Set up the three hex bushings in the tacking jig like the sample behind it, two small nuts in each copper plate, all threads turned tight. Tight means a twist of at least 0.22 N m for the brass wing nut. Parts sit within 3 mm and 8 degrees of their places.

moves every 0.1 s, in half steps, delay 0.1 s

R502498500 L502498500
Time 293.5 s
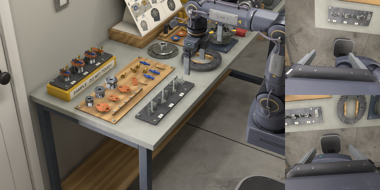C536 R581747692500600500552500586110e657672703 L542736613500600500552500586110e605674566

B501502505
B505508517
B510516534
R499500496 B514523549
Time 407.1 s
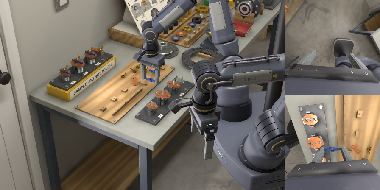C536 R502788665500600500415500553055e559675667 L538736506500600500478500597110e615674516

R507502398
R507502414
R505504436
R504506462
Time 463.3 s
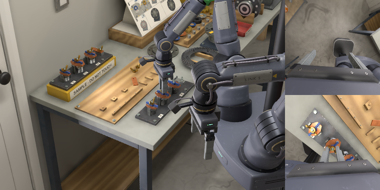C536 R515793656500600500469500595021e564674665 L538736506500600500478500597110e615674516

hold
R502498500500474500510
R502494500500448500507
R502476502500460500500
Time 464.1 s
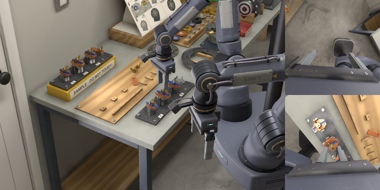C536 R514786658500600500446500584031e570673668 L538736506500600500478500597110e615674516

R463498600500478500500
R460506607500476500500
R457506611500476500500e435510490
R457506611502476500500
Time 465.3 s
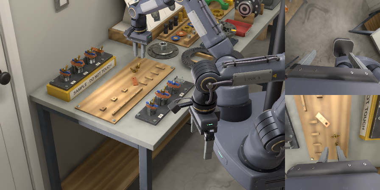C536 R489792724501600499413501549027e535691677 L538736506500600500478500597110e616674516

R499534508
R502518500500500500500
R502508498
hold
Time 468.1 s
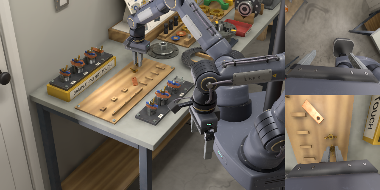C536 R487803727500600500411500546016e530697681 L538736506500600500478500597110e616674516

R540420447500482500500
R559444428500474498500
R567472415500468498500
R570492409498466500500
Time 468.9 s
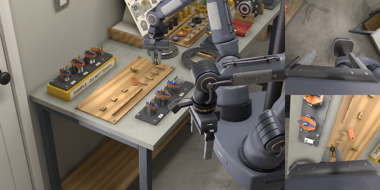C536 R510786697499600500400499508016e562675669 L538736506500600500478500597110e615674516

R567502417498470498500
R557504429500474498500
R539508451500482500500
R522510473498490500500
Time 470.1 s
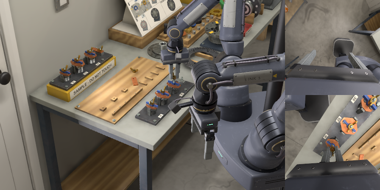C536 R527789675500600500402500480016e580673668 L538736506500600500478500597110e615674516

hold
R500500500
R500504498
R502508498
R502508500
R500508500
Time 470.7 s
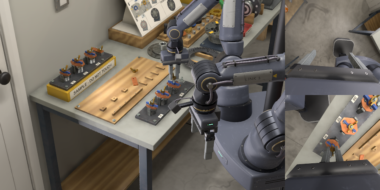C536 R527790675500600500402500480016e579673668 L538736506500600500478500597110e615674516

R500508500
R502508500
R502508500
R502506500
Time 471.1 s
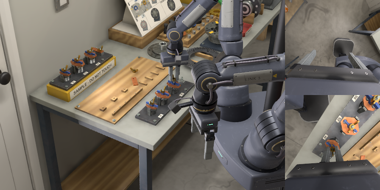C536 R527792675500600500402500480016e577673669 L538736506500600500478500597110e615674516

R502504500
hold
R502498500
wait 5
R502500500500546500500
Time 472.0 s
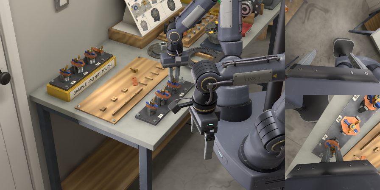C536 R527793675500600500402500480016e576673669 L538736506500600500478500597110e615674516

R502500498500592500500
R502500498500608500500
R502502500500602500524
R502500500500566500500
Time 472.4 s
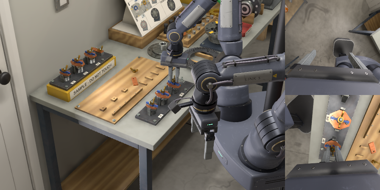C536 R527793675500600500403500523016e575673668 L538736506500600500478500597110e615674516

hold
hold
hold
hold
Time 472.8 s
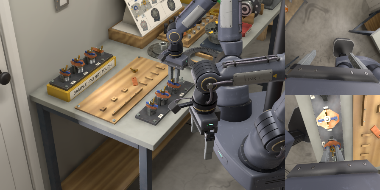C536 R527793675500600500419500558025e575673668 L538736506500600500478500597110e615674516

R500500500
hold
R506498501
R531490511500492500500
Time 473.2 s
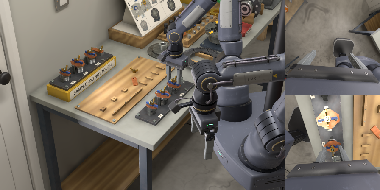C536 R527793675500600500418500558040e575673668 L538736506500600500478500597110e615674516

R554484518500482500500
R557488500500478500500
R543496472500480500500
R513500449500480498500
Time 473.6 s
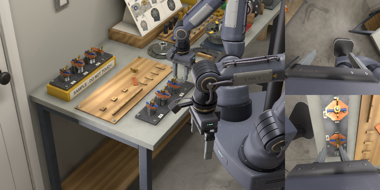C536 R535791677499600500413499549040e586673667 L538736506500600500478500597110e615674516

R484500443500478498500
R459500464500478500500
R450500499500480500500
R461500535498478500500
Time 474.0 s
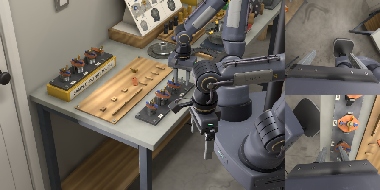C536 R534791668500600501406500535040e584673668 L538736506500600500478500597110e616674516

R483500560498478502500
R515500565500480502500
R541498552502480502500
R552498518502478500500
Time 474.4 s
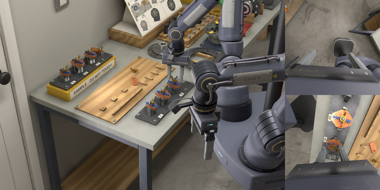C536 R530792677500600500402500520040e579673668 L538736506500600500478500597110e616674516

R545500480500480500500
R525500451500480500500
R501500439500480500500
R472500455500478498500
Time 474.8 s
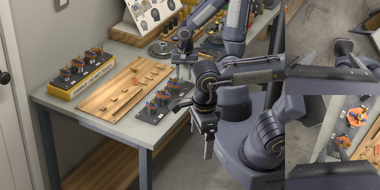C536 R538791676499600500400499504040e588673667 L538736506500600500478500597110e615674516

R451500487500478500500
R452500525498478500500
R466500556498478500500
R496500566500480502500
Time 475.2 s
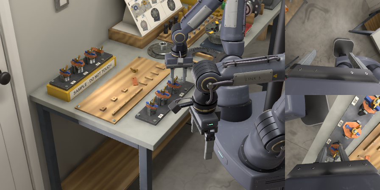C536 R531792671500600500400500490039e580673669 L538736506500600500478500597110e616674516

R526500556502480502500
R545498523500480500500
R552498489500480500500
R538500459500480500500
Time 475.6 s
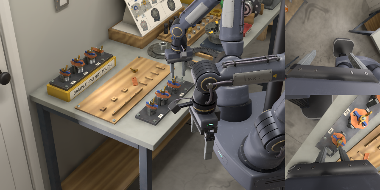C536 R533792682500600500404500472040e581673668 L538736506500600500478500597110e615674516

R516500444500478500500
R483500453500478500500
R455500475500478500500
R445500514500480500500
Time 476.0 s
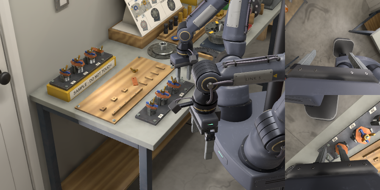C536 R536792673500600500409500458039e586673668 L538736506500600500478500597110e615674516

R451500547500478500500
R479500562500478500500
R510500558500480500500
R538498532500480502500
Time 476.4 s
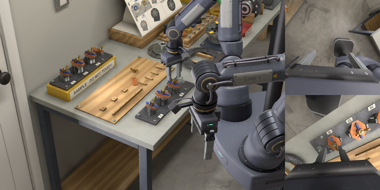C536 R527792679500600500416500445040e576673669 L538736506500600500478500597110e616674516

R554498502502480502500
R549500469502480500500
R530500448500478498500
R495500449500478498500
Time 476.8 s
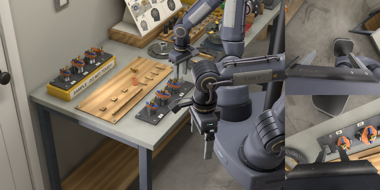C536 R535792682499600500427500432040e584673668 L538736506500600500478500597110e615674516

R462500468500478500500
R443500500498478500500
R442500524498482500480
R466500513500488502500
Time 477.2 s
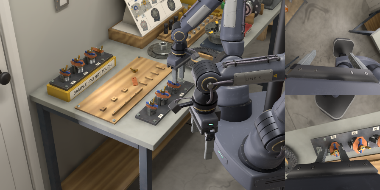C536 R530792676501600500439501421039e579673669 L538736506500600500478500597110e616674516

R499500490
R513500484
R511500492
hold
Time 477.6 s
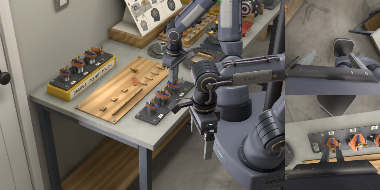C536 R527792676500600500444500417019e576673669 L538736506500600500478500597110e615674516

hold
hold
hold
R500500500500540500500
R500502500500580500500
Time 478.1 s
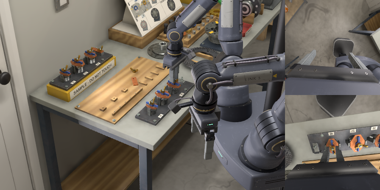C536 R527792675500600500444500417019e576673669 L538736506500600500478500597110e615674516

R502504502500594500500
R502504500500596500500
R502502500500598500500
R502500500500594500500
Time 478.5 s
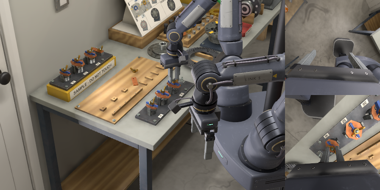C536 R527793675500600500405500469020e575673669 L538736506500600500478500597110e615674516

R502500500500594500497
R502500500500596500509
R502500500500598500500
R502500500500592500500
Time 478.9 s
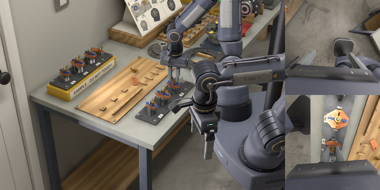C536 R527793675500600500408500539020e575673669 L538736506500600500478500597110e615674516

R502500500500582500500
R502500500500568500500
R502500500500552500500
R502498500500542500500
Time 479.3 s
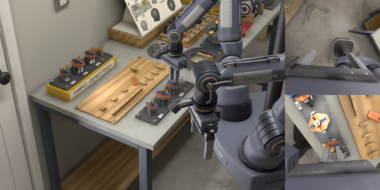C536 R527793675500600500446500584020e575673669 L538736506500600500478500597110e615674516

R502498500500528500500
R502498500500518500500
R502498500500514500500
R502498500500512500500
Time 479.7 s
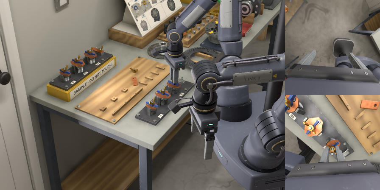C536 R527793675500600500465500594021e575673669 L538736506500600500478500597110e615674516

R502498500500512500500
R502498500500512500500
hold
R502498500500506500500
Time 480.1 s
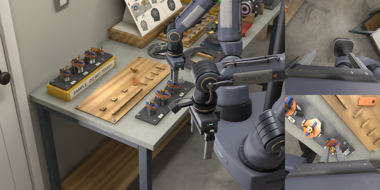C536 R527793675500600500471500596021e575673668 L538736506500600500478500597110e615674516

hold
hold
R502498500500472500507
R502494500500446500500
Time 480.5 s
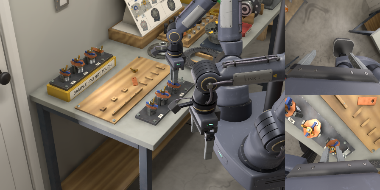C536 R527793675500600500469500595020e575673669 L538736506500600500478500597110e615674516

R500476500500462500500
R495458503
R478458513500504500500
R456468522500512500540
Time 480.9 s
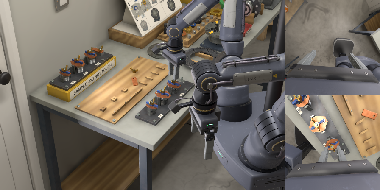C536 R526787676500600500448500586028e580673668 L538736506500600500478500597110e615674516

R428486536500518500540
R407502545500522500530
R400508550500526500500
R395510551500526500500
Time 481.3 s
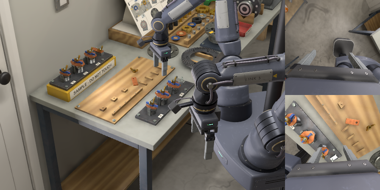C536 R509785684500600500461500592072e569674669 L538736506500600500478500597110e616674516

R402518550500524500500
R408530547500524502500
R430550536500518502500
R456566522502510502500
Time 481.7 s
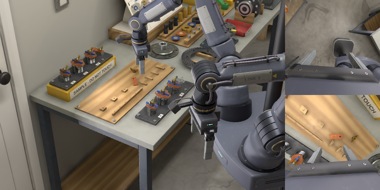C536 R490789694501600499477501597072e546681669 L538736506500600500478500597110e616674516

R478558511502506502500
R493536503
R502518500
R504508501
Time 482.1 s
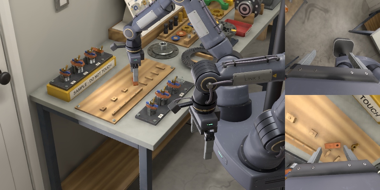C536 R484801697500600500482500598072e535688671 L538736506500600500478500597110e616674516

hold
hold
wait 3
R502514500
R502526500
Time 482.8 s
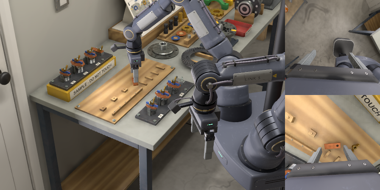C536 R484802697500600500482500598072e534689671 L538736506500600500478500597110e616674516

R502528500
R502520498
R502510498
R502504500
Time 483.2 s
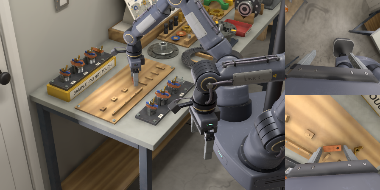C536 R484807697500600500482500598072e531691672 L538736506500600500478500597110e616674516

R502502500
R502500500500498500500
hold
R502498498500500500460
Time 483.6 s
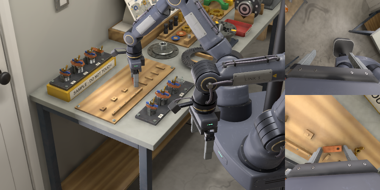C536 R484808697500600500482500598072e531692673 L538736506500600500478500597110e616674516

R500498498500500500460
R500498500500500500460
R502498500
R502498500500500500460
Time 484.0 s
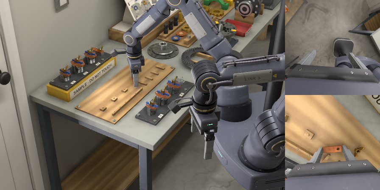C536 R484808697500600500481500598062e531692672 L538736506500600500478500597110e616674516

R502498500500500500490
R502498498500500500490
R502498498500500500490
hold
R502498500
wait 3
R500484500
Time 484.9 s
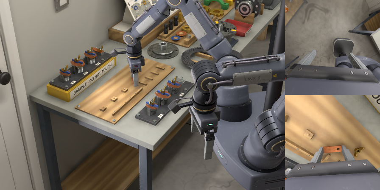C536 R484808697500600500481500598061e531692672 L538736506500600500478500597110e616674516

R496470499
R482472501
R467486503
R465504501
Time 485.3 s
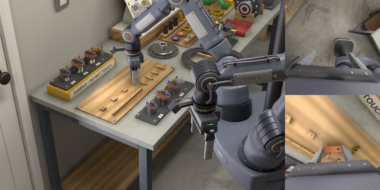C536 R482804697500600500481500598061e532691672 L538736506500600500478500597110e616674516

R474516500
R488518500
R498514500
R502508500
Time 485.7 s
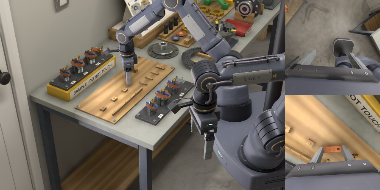C536 R476807697501600500481500598061e527694672 L538736506500600500478500597110e616674516

R504504501
hold
hold
hold
